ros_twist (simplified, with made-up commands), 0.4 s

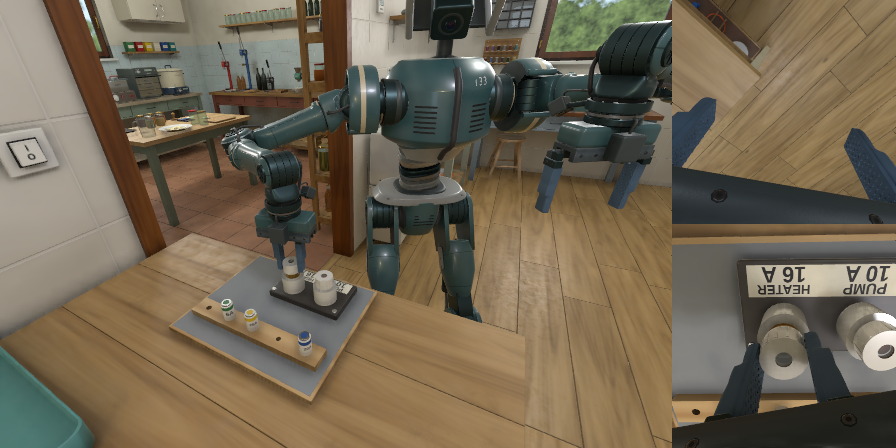R 362 -396 91, 0 0 -100, 32 95 0, 35. L 472 88 259, 0 0 -100, 0 100 0, 110. Base. Camera 900 -312 478, -88 2 -48, 5 100 -4

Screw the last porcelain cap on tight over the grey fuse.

right_twist: {linear: {x: 0.000, y: 0.000, z: -0.003}, angular: {x: -0.03, y: -0.01, z: -2.02}}
right_gripper: {position: 0.000}
left_twist: {linear: {x: 0.000, y: 0.000, z: 0.000}, angular: {x: 0.00, y: 0.00, z: 0.00}}
left_gripper: {position: 0.110}
cmd_vel: {linear: {x: 0.000, y: 0.000}, angular: {z: 0.000}}
